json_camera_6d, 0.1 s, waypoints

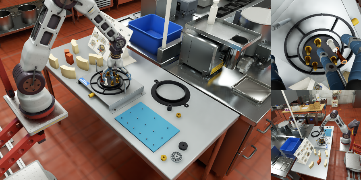R -129 -75 1433, -12 76 64, -99 -3 -15, 126, tips 19 -95 134, 18 58 147, -18 9 156, -18 -96 134. Base. Camera 1012, 3 -76 -65
{"arm": {"position": [-0.129, -0.075, 1.433], "rotation": [0.090, 0.651, -0.753, -0.989, -0.034, -0.147], "gripper": 0.126, "thumb": [0.019, -0.095, 0.134], "index": [0.018, 0.058, 0.147], "middle": [-0.018, 0.009, 0.156], "ring": [-0.018, -0.096, 0.134]}, "base": [0.000, 0.000, 0.000]}

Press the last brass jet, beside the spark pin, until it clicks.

{"arm": {"position": [-0.128, -0.079, 1.431], "rotation": [0.086, 0.647, -0.758, -0.989, -0.037, -0.144], "gripper": 0.126, "thumb": [0.019, -0.096, 0.134], "index": [0.018, 0.058, 0.147], "middle": [-0.018, 0.009, 0.156], "ring": [-0.018, -0.096, 0.134]}, "base": [0.000, 0.000, 0.000]}
